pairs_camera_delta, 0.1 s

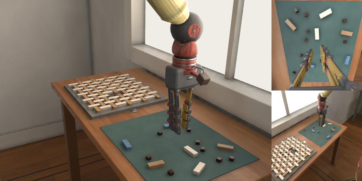R 130 97 832, 0 93 38, -85 20 -48, 25. Camera 469, 0 -93 -38

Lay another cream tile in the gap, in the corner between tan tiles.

position x=+19 y=+19 z=-31 rotation rx=-0.5 ry=-0.3 rz=-0.6
